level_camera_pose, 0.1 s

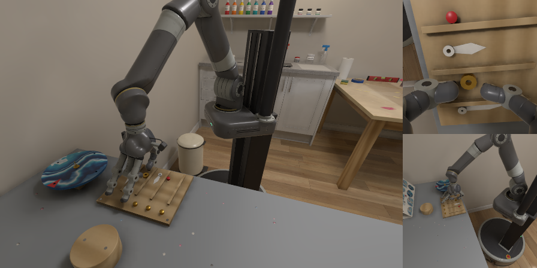R -196 455 503, 0 100 0, -43 0 -90, 26, tips 0 -26 158, 30 122 159, 0 23 160, -30 125 157. Base. Camera 486, 1 50 86, 100 -1 0
R451614376500600500457500410026t500500500i500500500m500500500r500500500 B500500500

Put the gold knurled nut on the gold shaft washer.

R451616376500600500457500410025t500501500i500503497r500500501
